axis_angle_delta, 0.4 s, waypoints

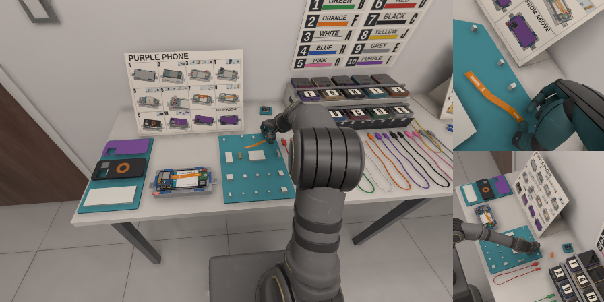R 553 -50 12, -1 0 -100, 96 27 -1, 8, tips 15 25 90, 15 54 92, 6 36 62. Base. Head -5 48. Camera 18 152 555, 67 -6 -74, -9 -100 0

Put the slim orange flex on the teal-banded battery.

position: -0.1 0.0 -0.9; rotation: -0.81 0.03 -0.59 0.2; gripper: 0.8; thumb: 0.0 0.0 0.0; index: 0.0 0.0 0.0; middle: 0.0 0.0 0.0
base: 0.0 0.0 0.0
head: -0.1 0.0
